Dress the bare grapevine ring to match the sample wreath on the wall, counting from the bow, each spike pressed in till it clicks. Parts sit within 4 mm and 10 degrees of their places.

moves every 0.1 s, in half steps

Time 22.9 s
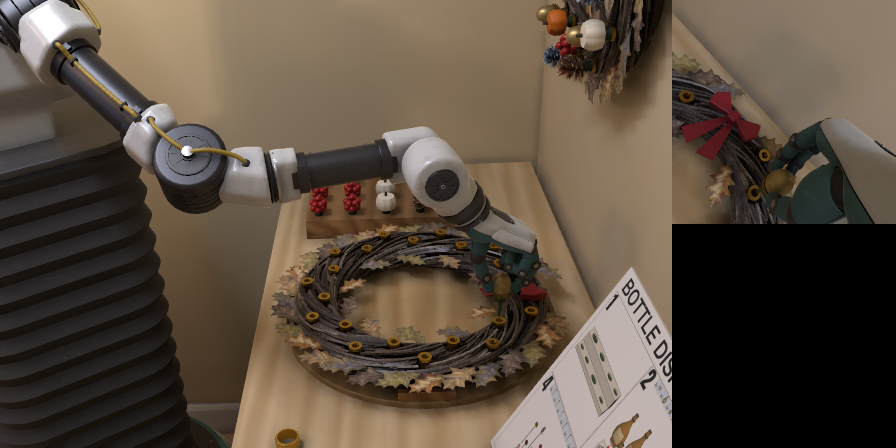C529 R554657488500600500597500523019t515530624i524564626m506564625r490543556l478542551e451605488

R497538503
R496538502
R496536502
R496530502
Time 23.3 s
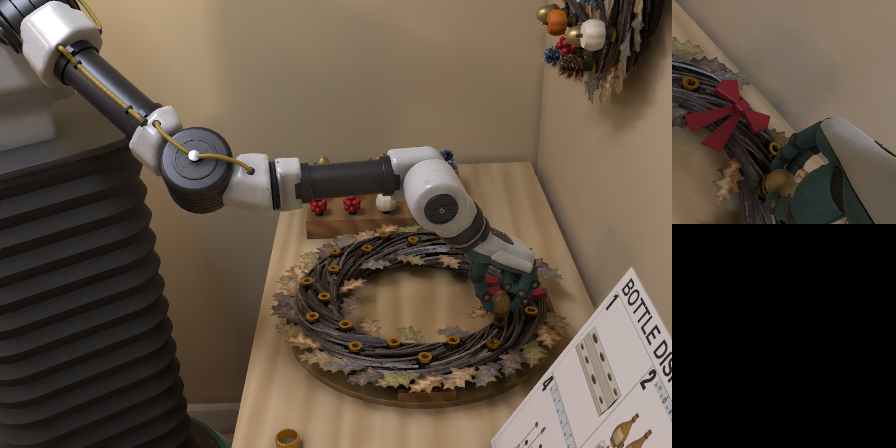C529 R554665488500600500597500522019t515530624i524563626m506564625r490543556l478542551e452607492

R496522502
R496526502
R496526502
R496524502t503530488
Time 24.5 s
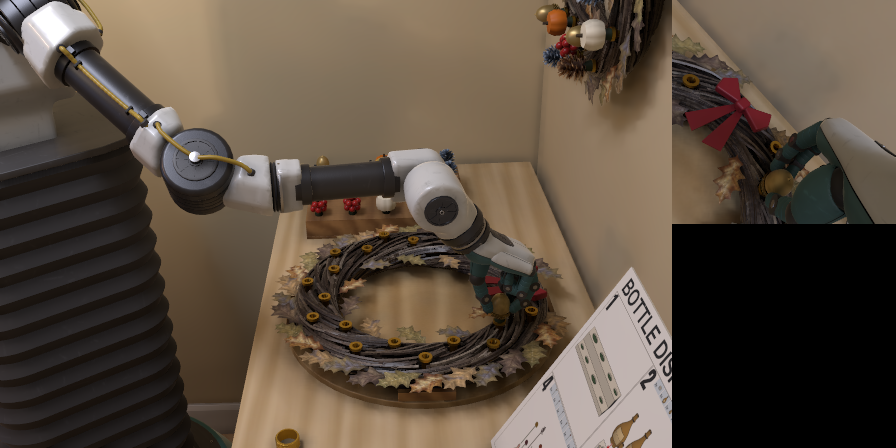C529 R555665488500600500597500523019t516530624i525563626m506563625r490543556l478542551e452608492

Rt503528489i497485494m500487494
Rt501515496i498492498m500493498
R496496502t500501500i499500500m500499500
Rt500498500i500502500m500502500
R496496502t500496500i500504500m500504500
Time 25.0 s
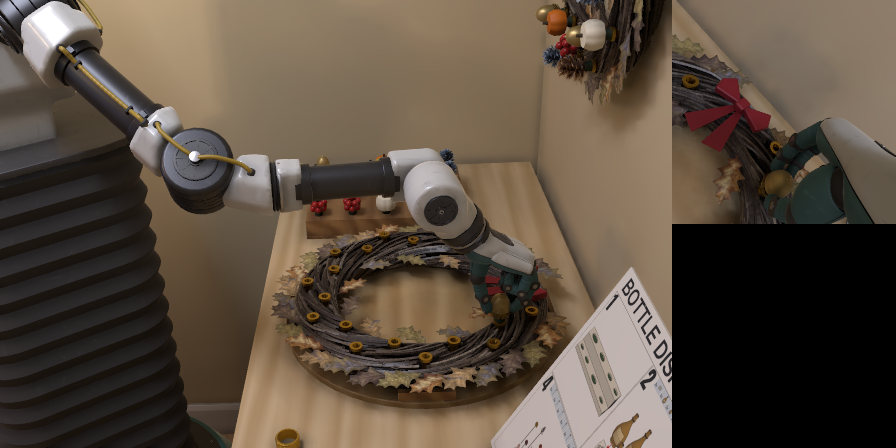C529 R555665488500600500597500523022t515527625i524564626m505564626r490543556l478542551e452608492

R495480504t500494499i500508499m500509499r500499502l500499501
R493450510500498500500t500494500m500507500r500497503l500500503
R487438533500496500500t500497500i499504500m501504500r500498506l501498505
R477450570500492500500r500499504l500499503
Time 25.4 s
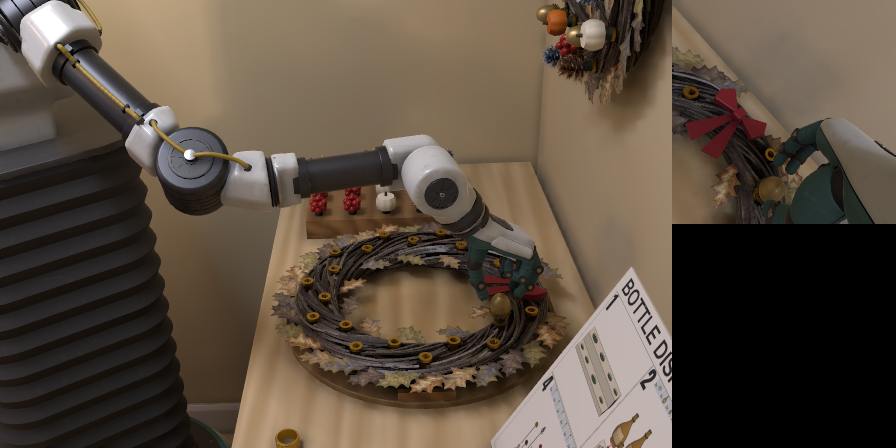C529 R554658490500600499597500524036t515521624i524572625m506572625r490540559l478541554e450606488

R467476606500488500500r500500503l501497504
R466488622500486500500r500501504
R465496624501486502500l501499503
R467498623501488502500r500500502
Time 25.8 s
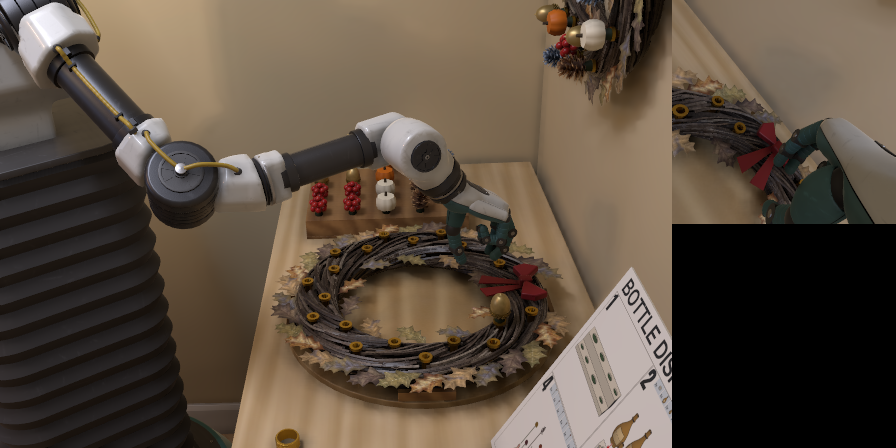C529 R548656511500600499595500531035t515522624i524572626m506572625r490541564l479538558e446612489

R469498623500488500500r500500502
R467498623502486499500r500499501l500501501
R466498622502486499500
R466498622500486500500
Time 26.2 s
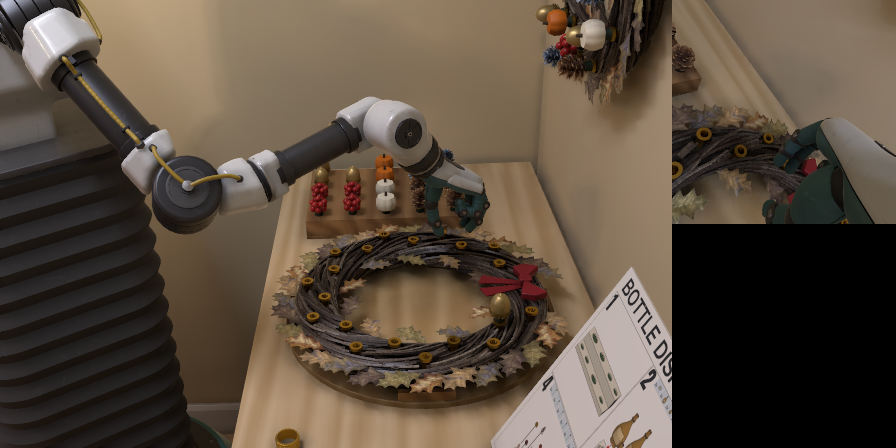C529 R542656534500600500592500539035t515522624i524572626m507572625r490540566l479539559e444621500

R466496622500486500500
R467496623500486500500
R467498623500488500500
R466498622500488500500
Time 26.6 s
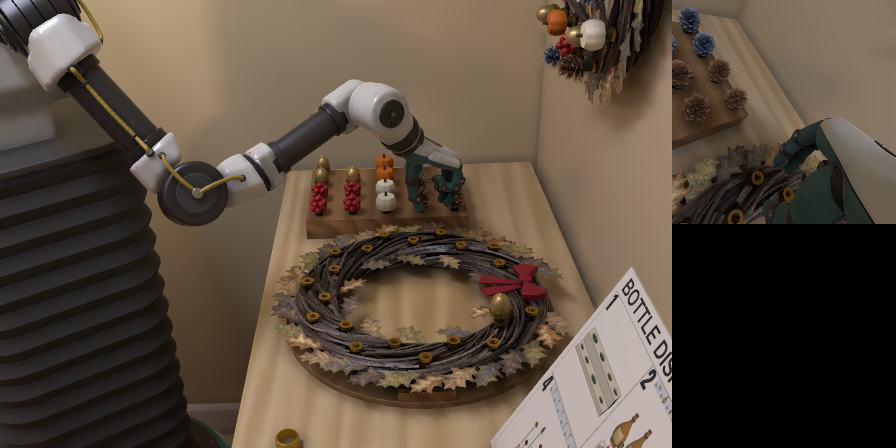C529 R536656556500600500588500547035t515522624i524572626m507572625r490540566l479539559e442628518

R466498622500486500500
R466498622500486500500
R466498622500486500500
R466498622500488500500
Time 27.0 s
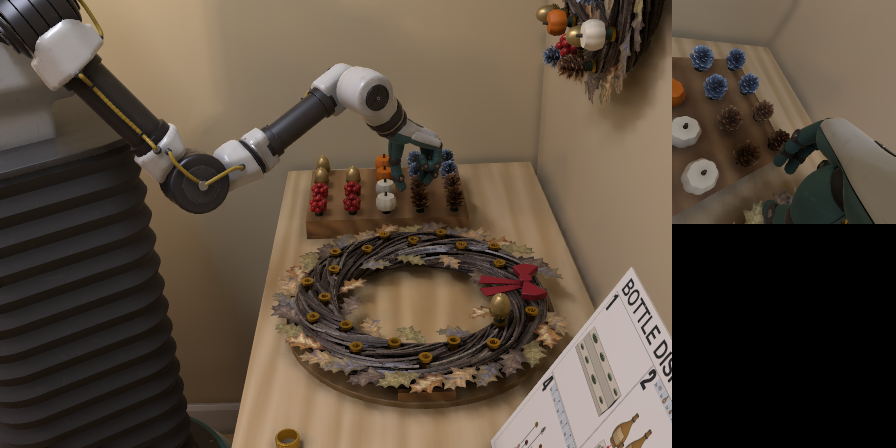C529 R530656579500600500584500554035t515522624i524572626m507572625r490540566l479539559e439631538

R466498622500486500500
R466498622500486500500
R465498620500486500500
R466500617500488500500
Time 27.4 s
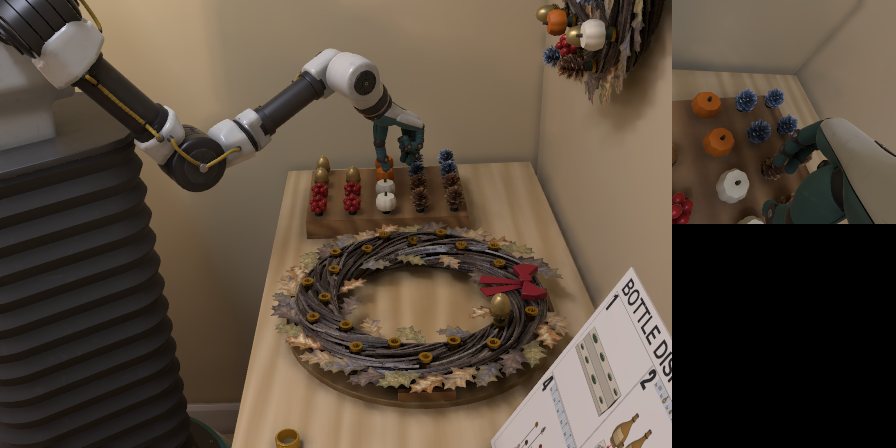C529 R524657602500600500579500562035t515522624i524572626m507572625r490540566l479539559e435629557

R469504605500488500500
R475510584502488499500
R483512554502490499500
R491506524
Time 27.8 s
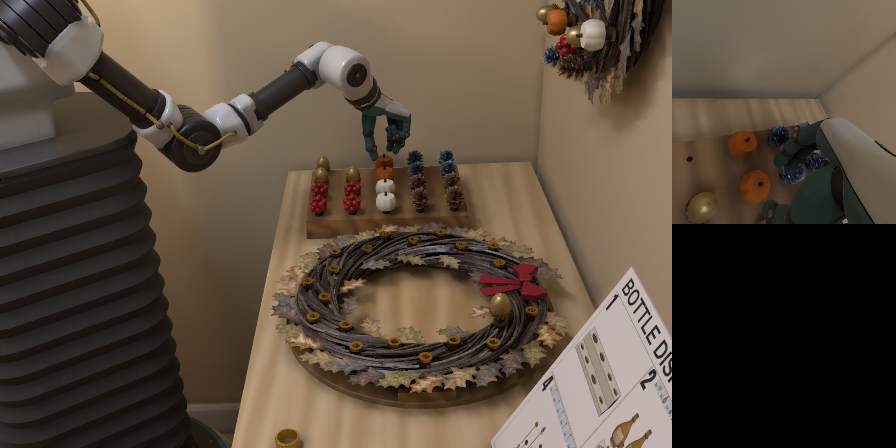C529 R519659618500600500574500567035t515522624i524572626m507572625r490540566l479539559e432626568

R496500506500498500500
hold
hold
hold
hold
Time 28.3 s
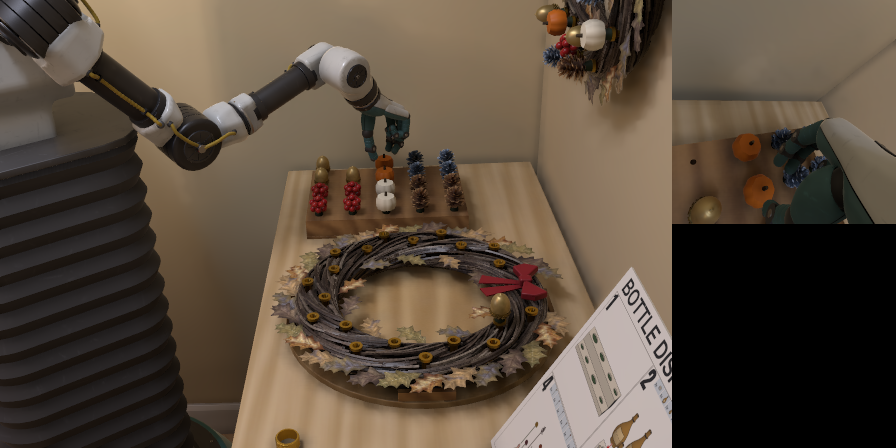C529 R519659619500600500573500568035t515522624i524572626m507572625r490540566l479539559e432626568

R499518503t500495500i500505500m500505500
R499538503
R498550501
R498546501
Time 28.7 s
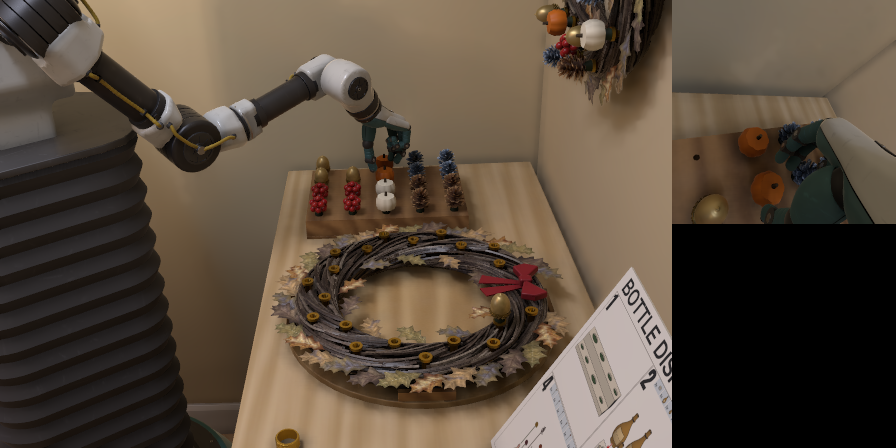C529 R519666619499600500573501568044t515517624i524576626m507577625r490540566l479539559e432626568

R498536501
R498526501
R498512501
hold
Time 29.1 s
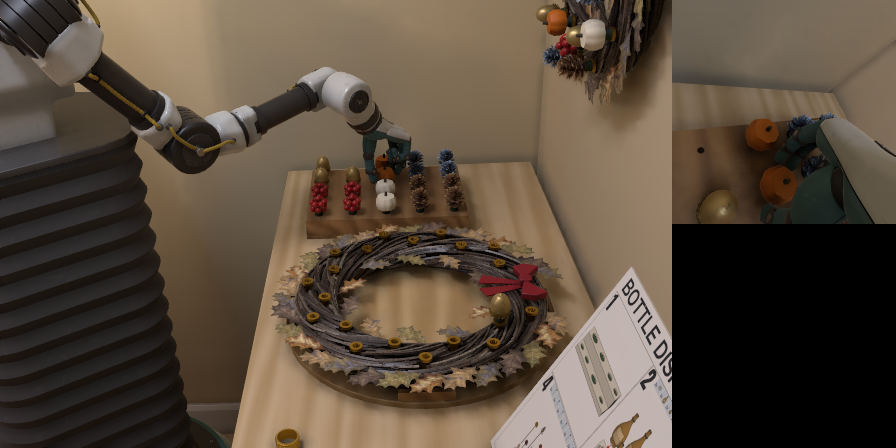C529 R519672619500600500573500568045t515517624i524577626m507577625r490540566l479539559e432627567

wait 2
Rt500507500i500494500m500489500
hold
Ri500494500m500495500
Rt500500499i500494500
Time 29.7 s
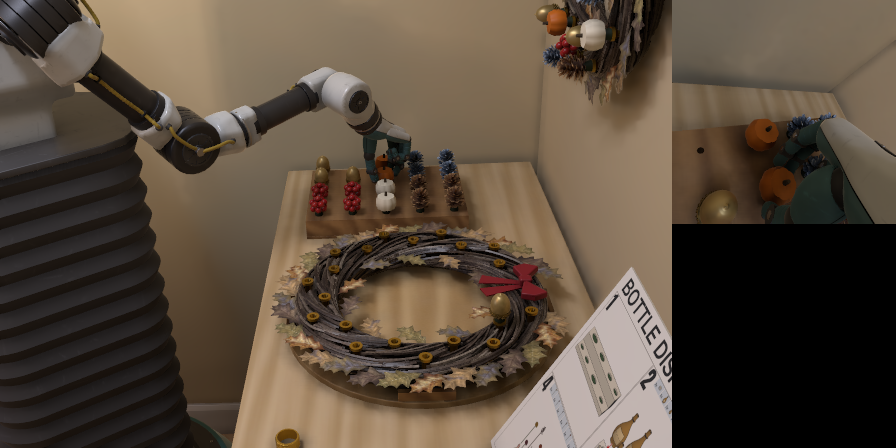C529 R519671619500600500573500568036t515520625i524571626m507570626r490540566l479539559e432627567

Rt500508498i500497499m500495498
Rt501521495i499491498m499487496r500500498l500500498
Rt502527493i499489497m499485495r500500497
Rm499486495l501500497
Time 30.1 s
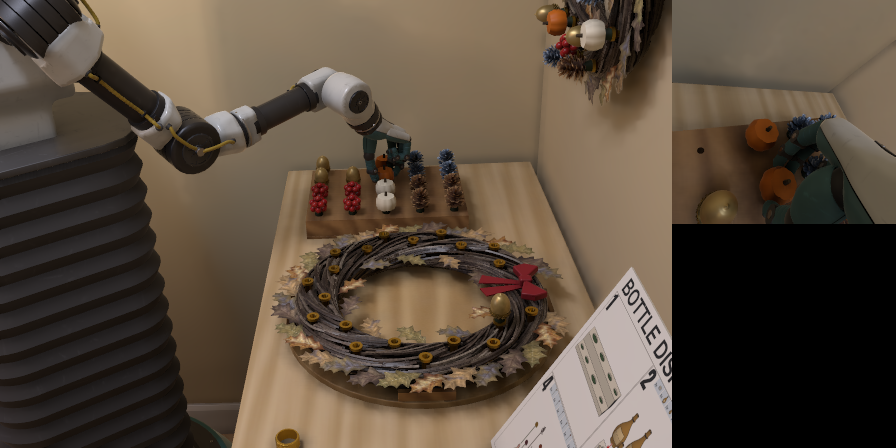C529 R519672619500600500573500568033t515522624i524569625m506569625r490540564l479539558e432627567

R497478499t502526493i498489497r500500497
R498446501i498489497r500500497l501501498
R499412494500502500500m500486495l500500498
R502394481500506500500r500500497l500500498
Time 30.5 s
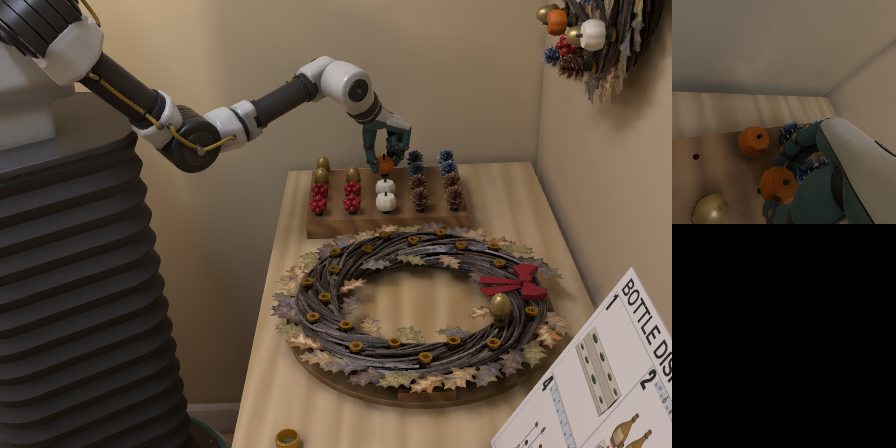C529 R519664619500600500573500568032t515522624i523569625m506569625r490540561l479540555e432626568

R507402453500512500500t502527492i499488497m500485495l500500498
R512426422500514500500t503531490i498486496m499484494r500501497l500501498
R517456395500516500500t503534488i498484495m499482493l500501498
R522480382498514501500t503535487m499481492l500501498
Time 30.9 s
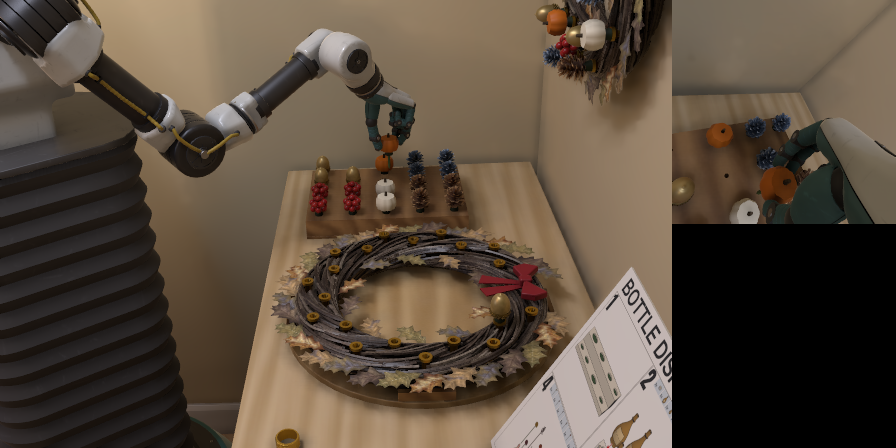C529 R522649606500600500579500561032t515522624i523569625m506569626r491541558l479541553e435627561

R523494379498514501500t503532489i498485495m500483493r499501498l500501498
R523498379500514500500t502525493i499489497m500486495
R521498380500516500500t502524493r499501499l500501499
R521496380500516500500r500502499
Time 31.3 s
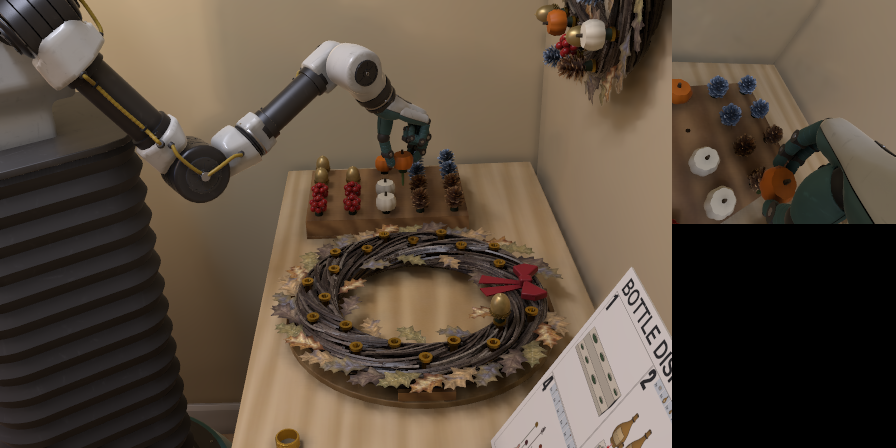C529 R527649583500600500584500554032t515522624i524569625m506569626r490542556l478542551e439631543

R521496380498516501500t501524493
R521498380500516500500
R521498380500516500500
R521498380500514500500
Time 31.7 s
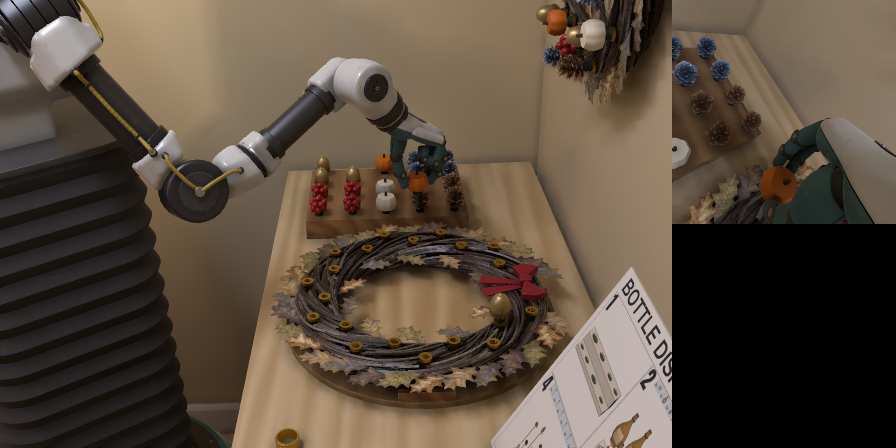C529 R532649561500600500590500544032t515522624i524569625m506569626r490543555l478542551e442629521

R521498380500514500500
R523498379500516500500
R523498379500516500500
R521496380499516498500
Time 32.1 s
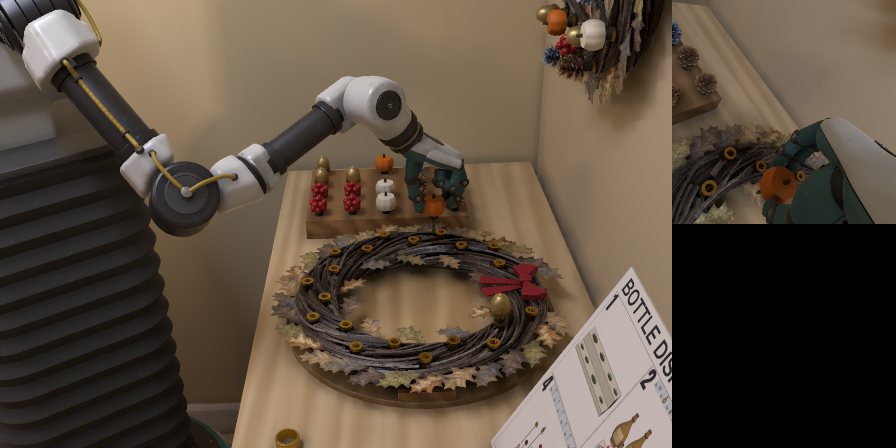C529 R537650538500600500594500535032t515522624i524569625m506569626r490543555l478542551e443622499

R521498380499516498500
R521498380499516498500
R522498382500516500500
R522498382500516500500
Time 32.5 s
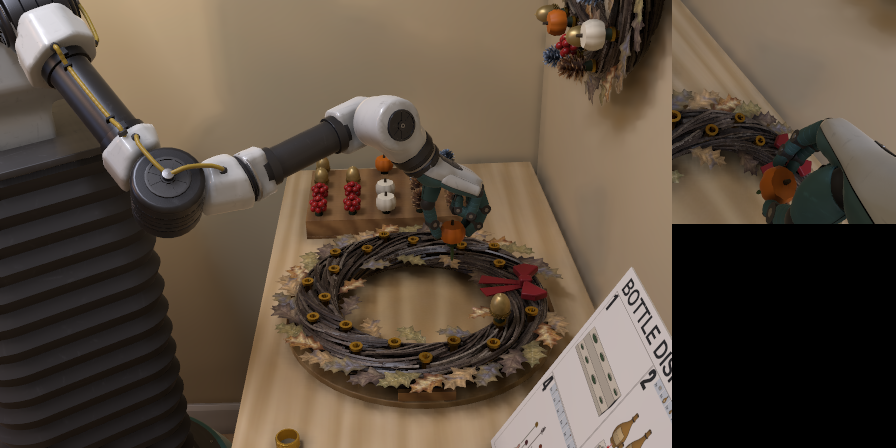C529 R541650515500600500597500526032t515522624i524569625m506569626r490543555l478542551e442610483

R524498381500516500500
R523498379500516500500
R522498382499514498500t501525493i498488497
R521500384499514498500t502528491i498487496m500484494
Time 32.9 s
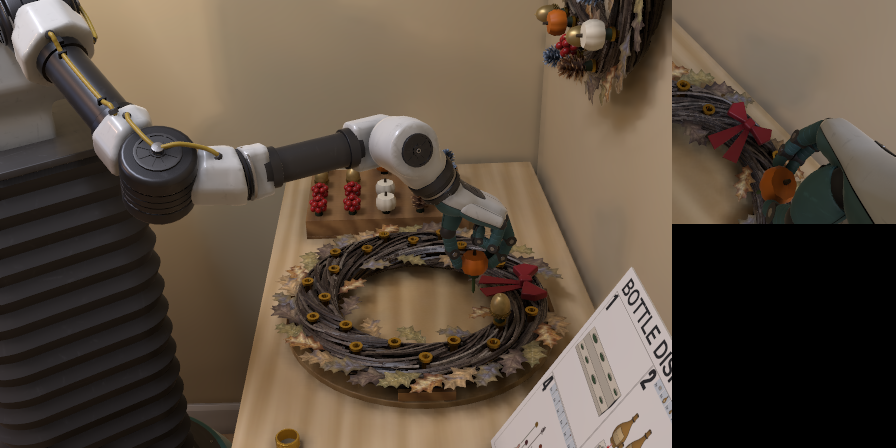C529 R547650492500600500599500516032t515522624i524569625m506569626r490543555l478542551e443600475

R518506397499516498500t502532489i498485495m500483493
R513512419500516500500t503535488i498483495m500481493
R506514451498512501500
R501508479
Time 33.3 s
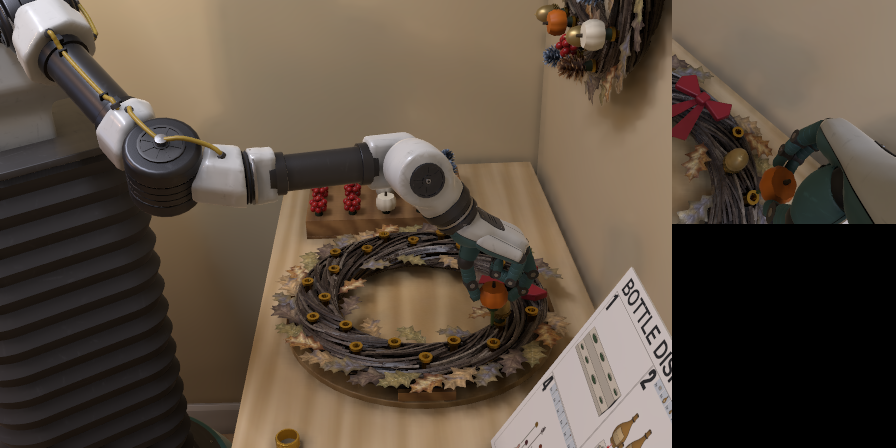C529 R550653476500600501600500507032t515522624i524569625m507569626r490543555l478542551e445598476

R498500496t502531489i498486496m499483493
Rt502524493i498490497m499487495
Rt502523494i498490498
R496498502
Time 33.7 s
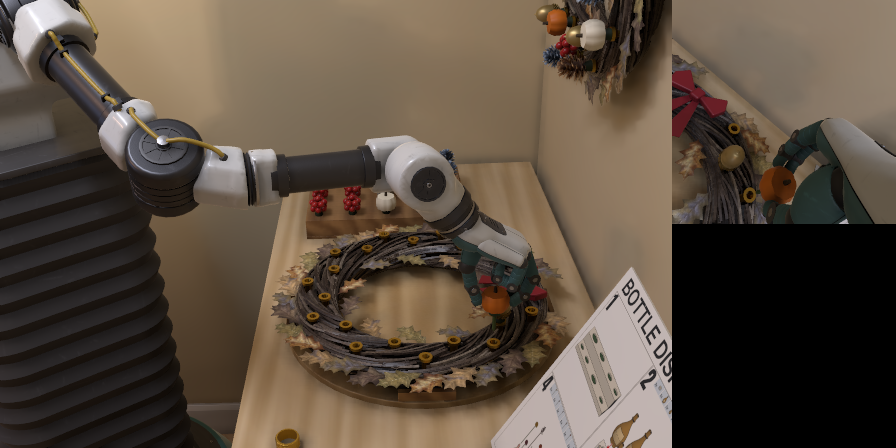C529 R550653475500600500600500506032t515522624i524569625m507569626r490543555l478542551e445599476

R499512503
R499526503
R499536503
R499538503
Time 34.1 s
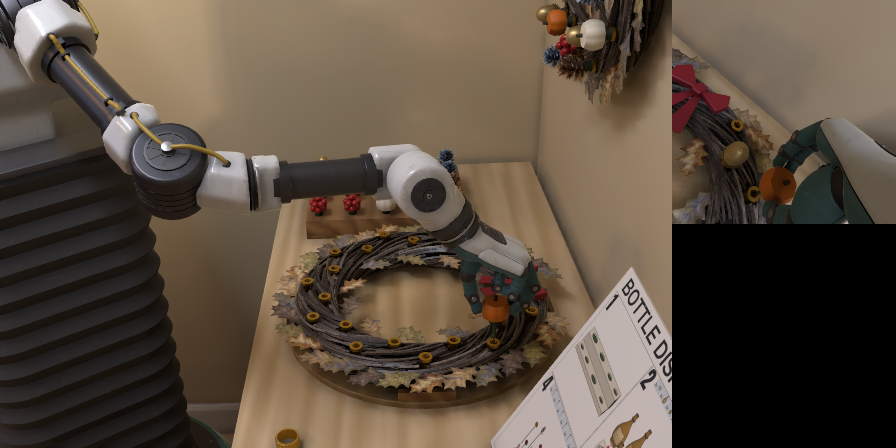C529 R550657475500600500600500506033t515521624i524569625m507569626r490543555l478542551e446602479

R496538502t502525493i498489497
R496538502
R496536502
R499530503
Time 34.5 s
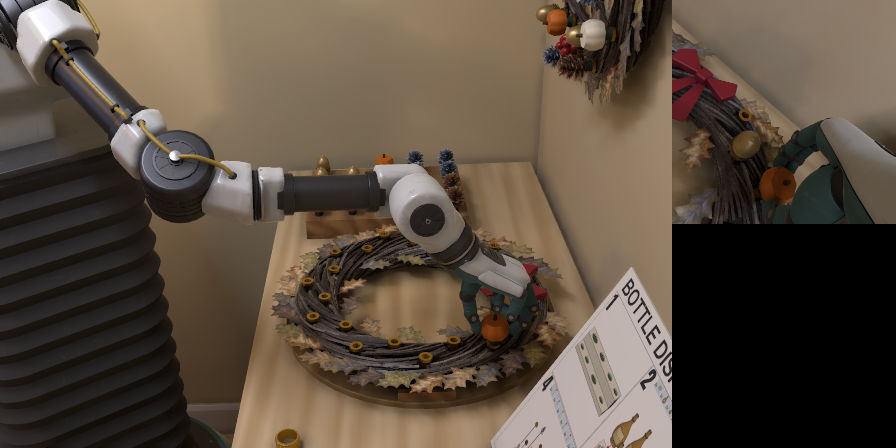C529 R551665475500600500600500506032t515521624i523568625m507569625r490543555l478542551e447606484

R496524502
R496528500t502531491i499489497m499486495
Rt503534489i499487496m499485495
Rt503537487i498485495m499483493
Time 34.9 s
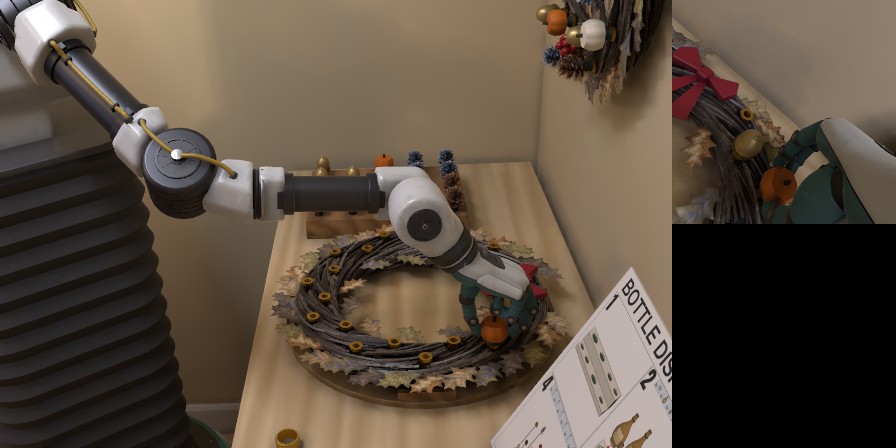C529 R551666475501600500600499506032t515521624i524568625m506568625r490543555l478542551e448606486

R496512502
R496500502
R498494501
R498490501
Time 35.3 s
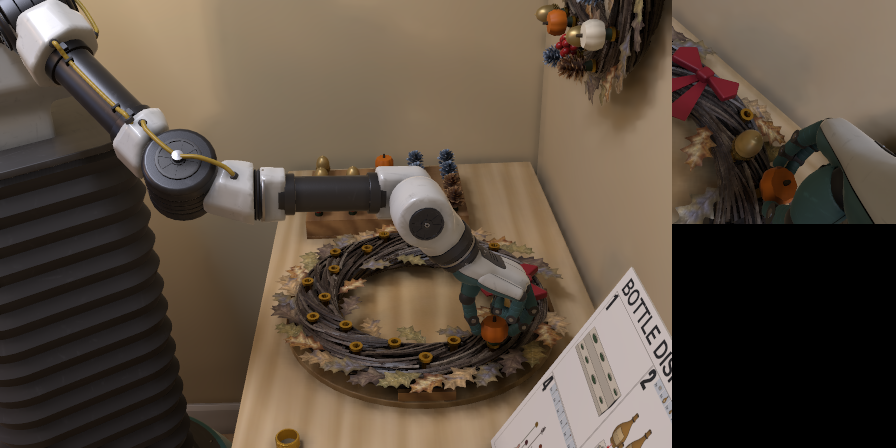C529 R551666475500600500600500506032t515521624i523568625m506568625r490543555l478542551e448606485

R496488502
hold
hold
Rt503535488
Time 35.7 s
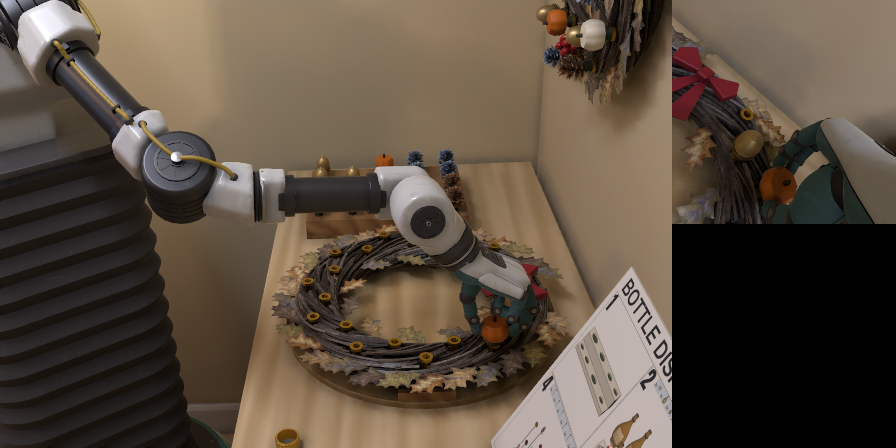C529 R551665475500600500600500506032t515521624i523568625m506568625r490543555l478542551e447606484

hold
hold
R498496501t502527492i499489497m499487495
R498498501t501509498i500496499m500495498
